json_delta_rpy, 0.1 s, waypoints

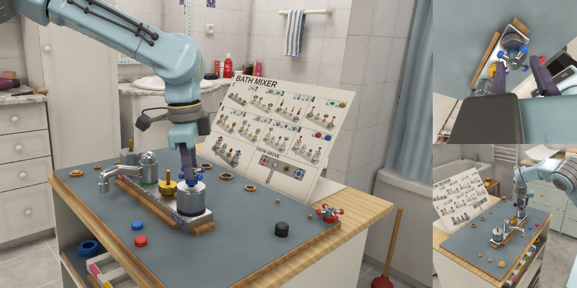R 569 -57 941, 10 -10 -99, -72 -69 0, 39. Base. Camera 188 -541 1179, 64 70 -30, 75 -66 4

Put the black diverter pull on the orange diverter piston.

{"arm": {"position": {"x": 1.9, "y": -1.2, "z": 15.0}, "rotation": {"roll": -0.1, "pitch": -0.2, "yaw": 0.2}}, "base": {"forward": 0.7, "left": 0.0, "turn_left": 0.0}}
